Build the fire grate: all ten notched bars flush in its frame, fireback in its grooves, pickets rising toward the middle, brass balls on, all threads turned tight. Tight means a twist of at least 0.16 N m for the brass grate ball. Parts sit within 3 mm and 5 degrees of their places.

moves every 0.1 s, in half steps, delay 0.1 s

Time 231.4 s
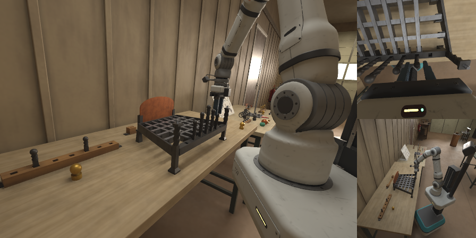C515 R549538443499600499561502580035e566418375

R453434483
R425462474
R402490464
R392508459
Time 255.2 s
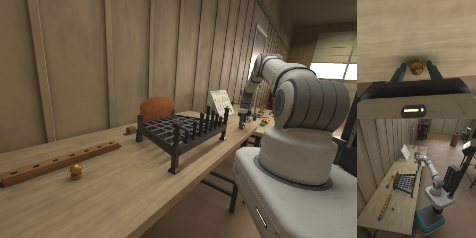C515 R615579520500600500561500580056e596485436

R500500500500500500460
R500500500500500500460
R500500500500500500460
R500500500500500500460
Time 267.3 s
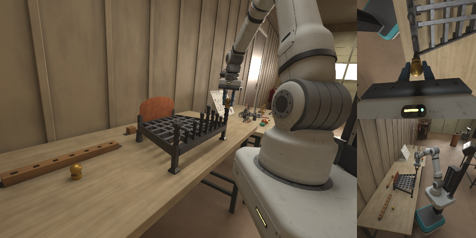C515 R568535466500600500438500579031e572423389

R499500502500624500500
R499500502501624498500
R499500502501622498500
R499500502500622500500
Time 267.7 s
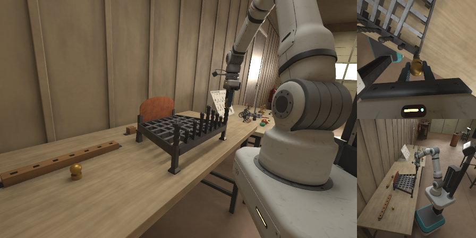C515 R568535465500600500523500597031e572423389

R499500502502624501500
R499500502501624498500
R499500502501622498500
R499500502501622498500
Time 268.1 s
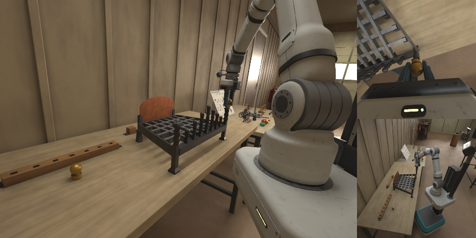C515 R568535465500600500590500543031e572423389

R499500502501622498500
R499500502501624498500
R499500502501624498500
R500500503501622498500
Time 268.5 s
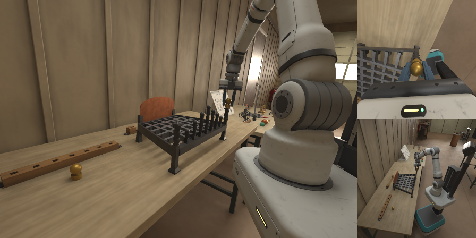C515 R568535465499600500590501456031e572423389

R500500503500622500500
R499500502500624500500
R500500500500624500500
R500500500500622500500
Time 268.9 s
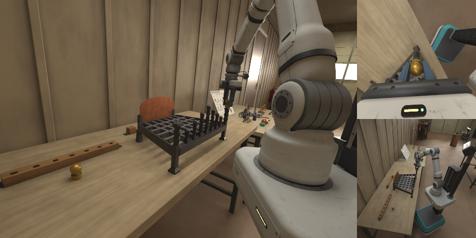C515 R568535466499600501522501402031e572423389

R500500500500622500500
R500500500500624500500
R500500500500624500500
R500500500500618500500
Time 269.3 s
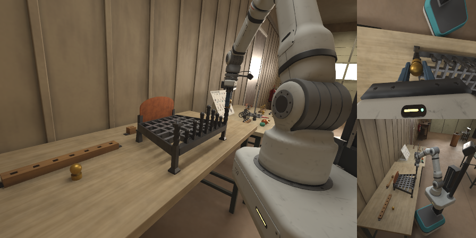C515 R568535466500600501438501422031e572423389

R500500500500596500500
R500500500500568500500
R500500500500536500500
hold
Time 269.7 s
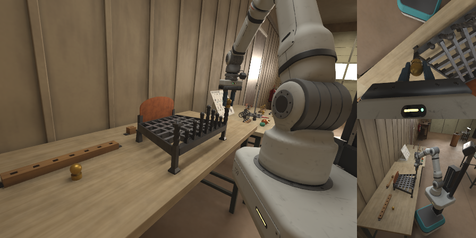C515 R568535466500600501404500472031e572423389

hold
R500500500500500500510
R500500500500500500509
hold
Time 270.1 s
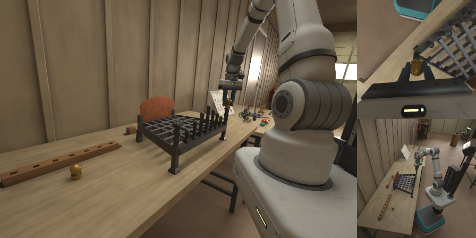C515 R568535466500600501403500475032e572423389

hold
hold
R500498500500484500500
R500498500500460500500
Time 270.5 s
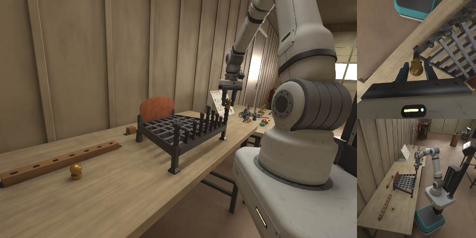C515 R568535466500600501404500474040e572423389

R500500500500428500500
R500500500500400500500
R500500500500382500500
R500500500500378500500
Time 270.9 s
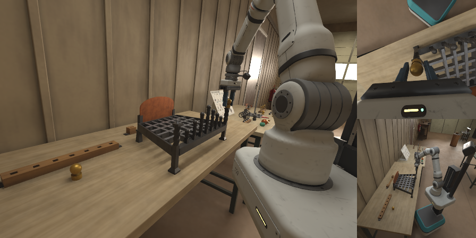C515 R568535466500600501434501425040e572423389

R500500500500378500500
R500500500498378499500
R500500500498376499500
R498500499499376502500
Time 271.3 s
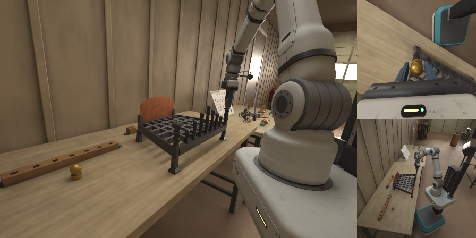C515 R568535466500600501517501402040e572423389

R500500500499378502500
R500500500500378500500
R500500500500376500500
R500498500500376500500
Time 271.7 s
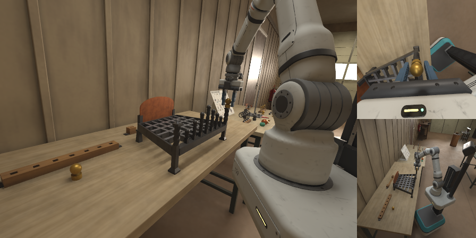C515 R568535466500600501588501452040e572423389

R500498500500378500500
R500500500500378500500
R500500500500378500500
R500500500500378500500
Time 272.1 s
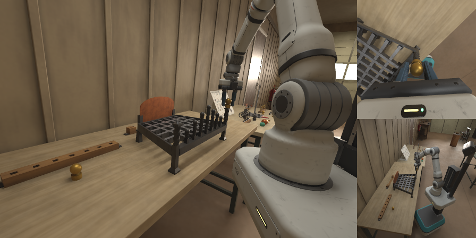C515 R568535466500600501592500539040e572423389

R500500500500376500500
R500500500500376500500
R500500500500378500500
R500500500500378500500
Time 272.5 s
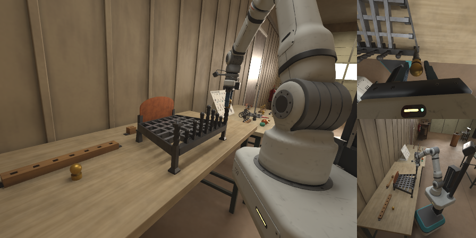C515 R568535466500600500527500596040e572423389

R500500500500376500500
R500500500500376500500
R500500500500378500500
R500500500500378500500
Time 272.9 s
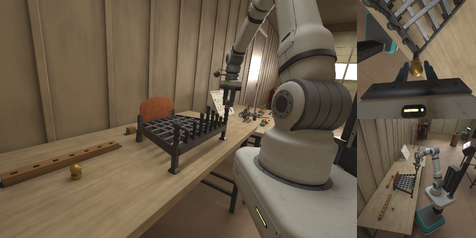C515 R568535466500600500442500581040e572423389

R500500500500392500500
R500498500500416500460
R500498500500450500500
R500500500500478500500
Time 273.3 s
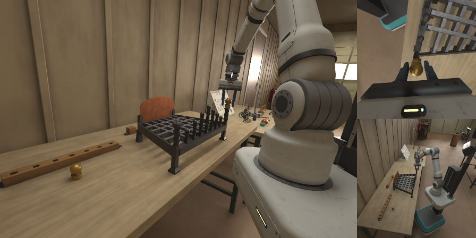C515 R568535466500600500403500525033e572423389

hold
hold
R498500499500516500500
R498500499500542500500
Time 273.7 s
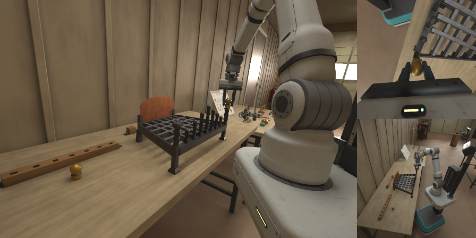C515 R568535466500600500402500521031e572423389

R498500499500572500500
R498500499500600500500
R498500499500618500500
R498500499500624500500
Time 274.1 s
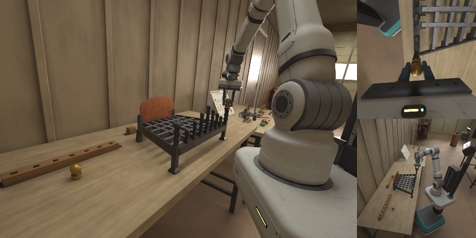C515 R568535466500600500429500571031e572423389

R497500500500624500500
R497500500501624498500
R497500500501624498500
R499500502500624500500
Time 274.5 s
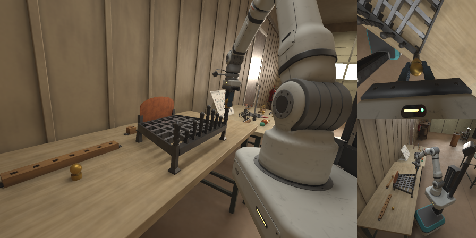C515 R568535465500600500511500599031e572423389

R499500502500626500500
R499500502501626498500
R499500502501624498500
R499500502501624498500
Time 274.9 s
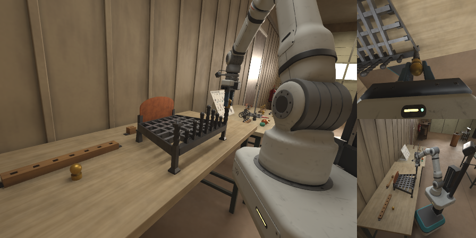C515 R568535465500600500585500553031e572423389

R499500502501624498500
R499500502501624498500
R500500503501624498500
R500500503501624498500
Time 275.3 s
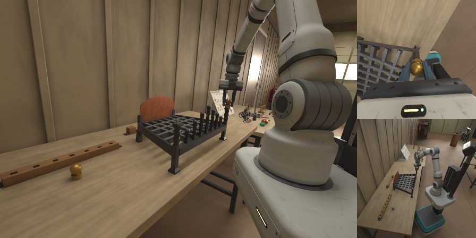C515 R568535465499600500594501467031e572423389

R500500503501622498500
R500500503498622499500
R502500501498624499500
R502500501498624499500
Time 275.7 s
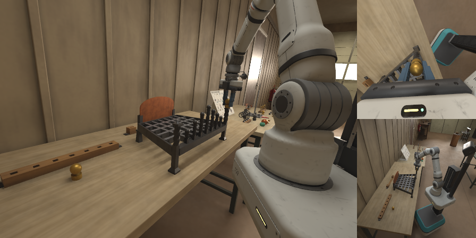C515 R568535465499600501533501406031e572423389

R502500501500622500500
R500500500500622500500
R500500500500624500500
R500500500500624500500
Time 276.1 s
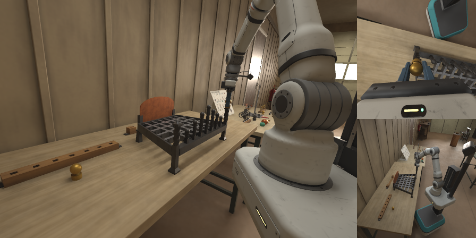C515 R568535466500600501447501415031e572423389

R500500500500608500500
R500500500500582500500
R500500500500550500500
R500500500500522500500
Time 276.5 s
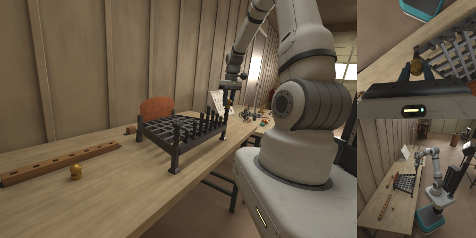C515 R568535466500600501405500469031e572423389

hold
hold
R500500500500500500510
R500500500500500500509
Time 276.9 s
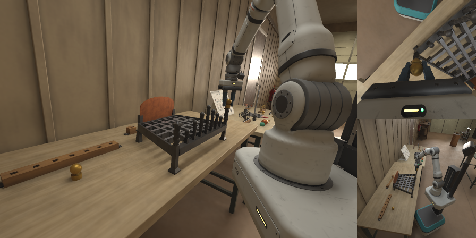C515 R568535466500600501403500474031e572423389

hold
hold
R500500500500494500500
R500500500500472500500
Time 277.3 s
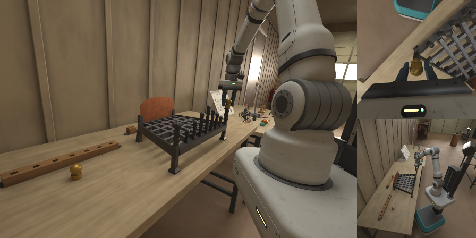C515 R568535466500600501404500473040e572423389

R500500500500446500500
R500500500500414500500
R500500500500390500500
R500500500500380500500
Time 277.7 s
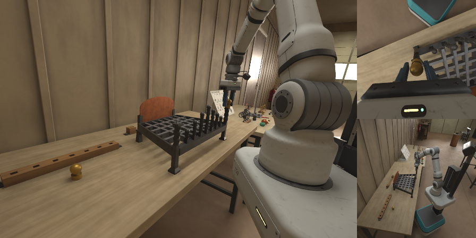C515 R568535466500600501434501425040e572423389

R498500499500378500500
R498500499498376499500
R500498500498376499500
R500500500499378502500
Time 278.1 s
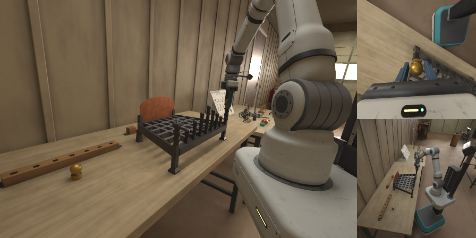C515 R568535466500600501518500402040e572423389

R500500500499378502500
R500500500500376500500
R500500500500376500500
R500500500500378500500
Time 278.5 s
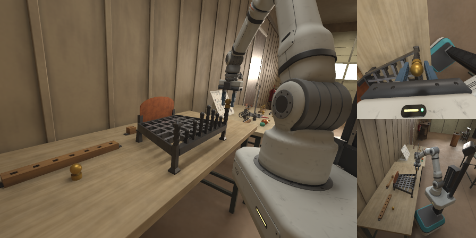C515 R568535466500600501588500452040e572423389

R500500500500378500500
R500500500500378500500
R500498500500378500500
R500498500500376500500
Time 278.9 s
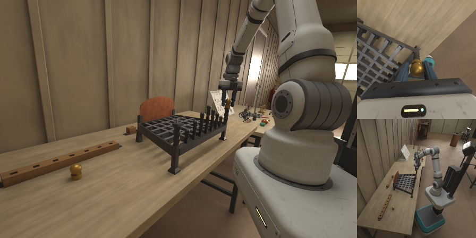C515 R568535466500600501592500538040e572423389

R500500500500376500500
R500500500500378500500
R500500500500378500500
R500500500500376500500
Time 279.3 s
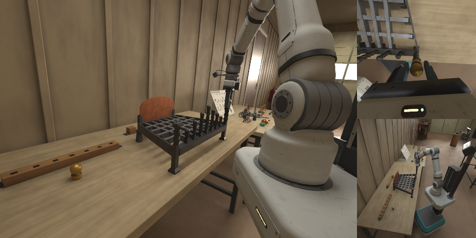C515 R568535466499600501528500596040e572423389

R500500500500376500500
R500500500500378500500
R500500500500378500500
R500500500500378500500
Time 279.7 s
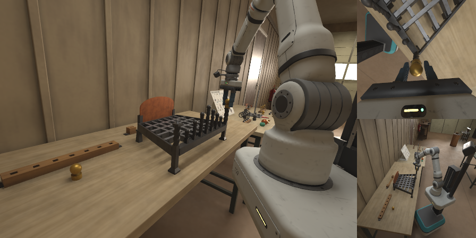C515 R568535466500600500442500582040e572423389

R500500500500382500500
R500500500500404500500
R500500500500432500460
R500500500500464500500
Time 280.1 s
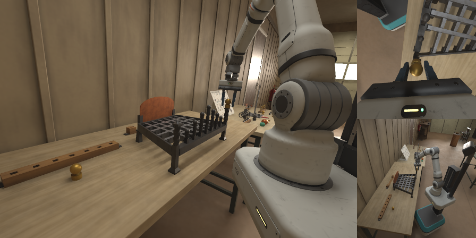C515 R568536466500600500403500525040e572424389

hold
hold
hold
hold
R500498500500506500500
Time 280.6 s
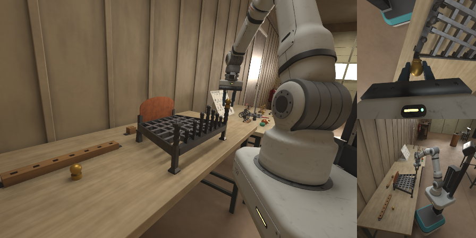C515 R568536466500600500402500520031e572424389

R500498500500528500500
R500500500500556500500
R498500499500586500500
R498500499500610500500
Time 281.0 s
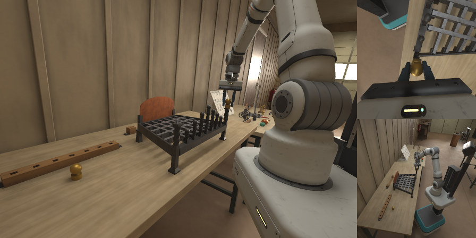C515 R568536466500600500411500546031e572424389

R498500499500620500500
R497500500500622500500
R497500500501624498500
R497500500501624498500
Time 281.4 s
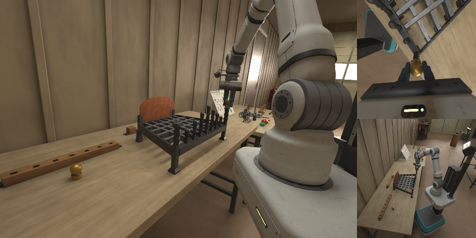C515 R568536466500600500478500598031e572423389

R497500500500622500500
R499500502500622500500
R499500502500624500500
R499500502500624500500
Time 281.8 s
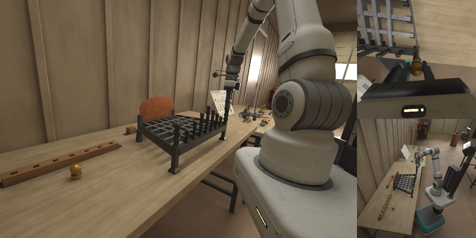C515 R568536465500600500562500578031e572424389

R499500502501622498500
R499500502501622498500
R499500502501624498500
R499500502501624498500
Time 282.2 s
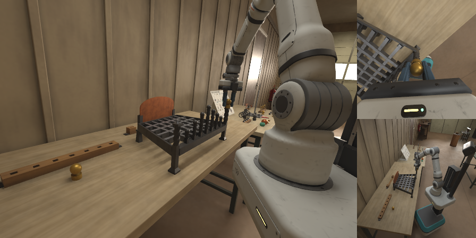C515 R568536465499600500600501500031e572423389

R500500503501622498500
R500500503501622498500
R500500503500624500500
R500500503500624500500
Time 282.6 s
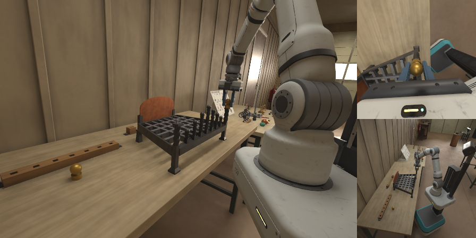C515 R568536465499600501563501422031e572423389

R502500501500622500500
R502500501500622500500
R500500500498624499500
R500500500500624500500
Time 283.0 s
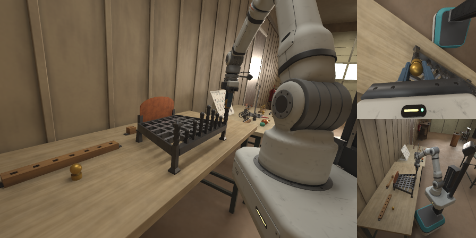C515 R568536466500600501478501402031e572423389

R500500500500622500500
R500500500500618500500
R500498500500596500500
R500498500500568500500
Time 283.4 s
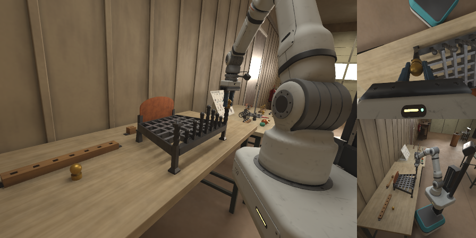C515 R568536466500600501412500453031e572423389

R500498500500536500500
hold
hold
hold
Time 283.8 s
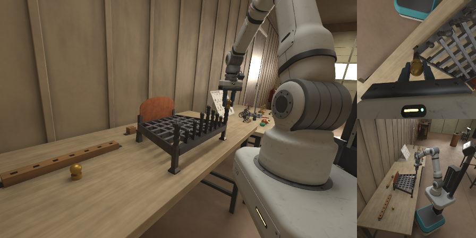C515 R568536466500600501403500474031e572424389

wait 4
R500498500500500500510
R500498500500500500509
hold
hold
R498500499500496500500
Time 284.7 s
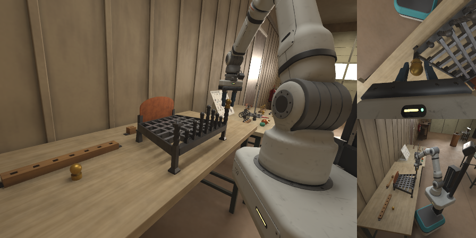C515 R568536466500600501403500474040e572423389

R498500499500474500500
R500500500500448500500
R500500500500420500500
R500500500500398500500
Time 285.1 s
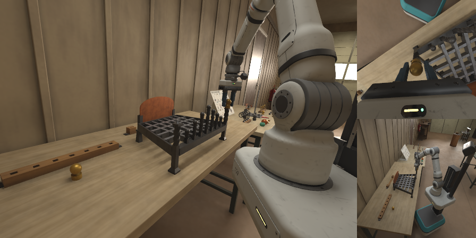C515 R568536466500600501418500443040e572423389

R500500500500388500500
R500498500500386500500
R500500500498386499500
R500500500498386499500
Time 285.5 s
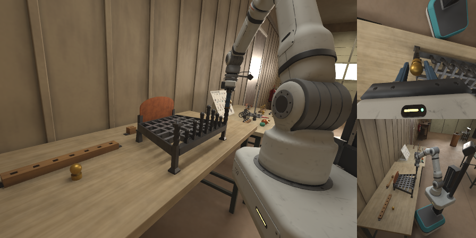C515 R568536466500600501487501401040e572423389

R500500500499386502500
R501498498499386502500
R501500498500386500500
R500500500500384500500
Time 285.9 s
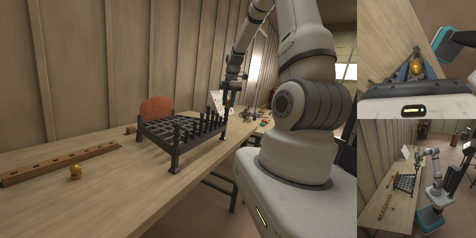C515 R568536465500600501564501423040e572423389

R499500502500384500500
R500500500500386500500
R500500500500386500500
R500500500500386500500
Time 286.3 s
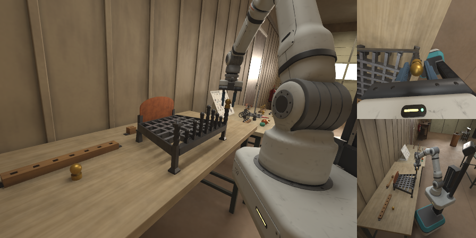C515 R568536466500600501600500496040e572423389

R500500500500386500500
R500500500500386500500
R500498500500386500500
R500498500500392500500
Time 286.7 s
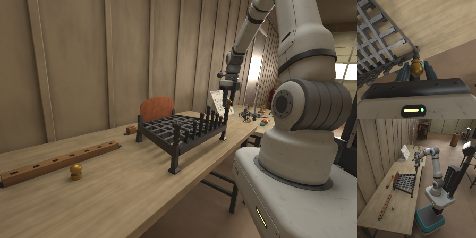C515 R568536466499600501570500572040e572423389

R500500500500410500500
R500500500500436500460
R500500500500466500500
hold
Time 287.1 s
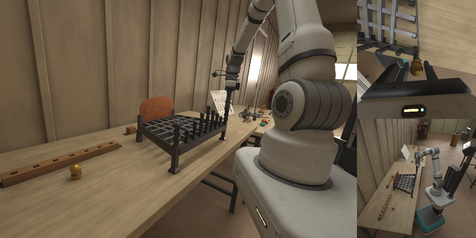C515 R568536466499600500528500596038e572423389

hold
hold
hold
R500500500500506500500
